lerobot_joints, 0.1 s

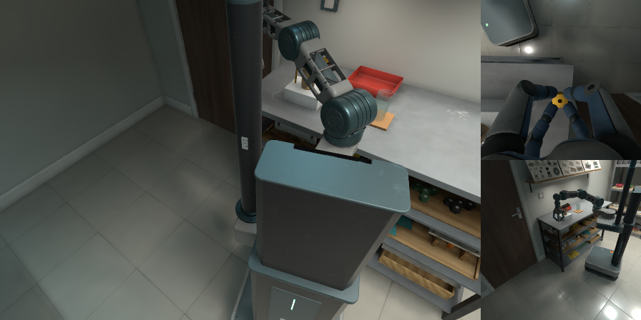R joints 12 -63 54 40 -2 85 24, 550 373 964, 0 0 -100, 88 48 0, 21, tips 0 -22 155, 19 0 155, 0 19 155, -21 0 155. Torso joints 577. Base. Camera -454 23 1564, 64 26 -73, 33 -94 -5
{"j1.pos": 11.8, "j2.pos": -62.7, "j3.pos": 54.2, "j4.pos": 40.5, "j5.pos": -1.6, "j6.pos": 85.2, "j7.pos": 23.8, "grip.pos": 13, "thumb_x.pos": 0.0, "thumb_y.pos": -21.7, "thumb_z.pos": 155.2, "index_x.pos": 19.3, "index_y.pos": 0.0, "index_z.pos": 154.9, "middle_x.pos": 0.0, "middle_y.pos": 18.8, "middle_z.pos": 154.7, "ring_x.pos": -20.7, "ring_y.pos": 0.0, "ring_z.pos": 154.8, "t1.pos": 576.8, "forward.pos": 0.0, "left.pos": 0.0, "turn_left.pos": 0.0}

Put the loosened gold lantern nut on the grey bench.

{"j1.pos": 11.5, "j2.pos": -62.7, "j3.pos": 54.2, "j4.pos": 40.3, "j5.pos": -0.8, "j6.pos": 85.3, "j7.pos": 23.3, "grip.pos": 4, "thumb_x.pos": 0.0, "thumb_y.pos": -13.6, "thumb_z.pos": 151.8, "index_x.pos": 0.9, "index_y.pos": 0.0, "index_z.pos": 144.7, "middle_x.pos": 0.0, "middle_y.pos": 2.5, "middle_z.pos": 146.1, "ring_x.pos": -1.7, "ring_y.pos": 0.0, "ring_z.pos": 144.7, "t1.pos": 576.8, "forward.pos": -2.3, "left.pos": 0.0, "turn_left.pos": -1.6}
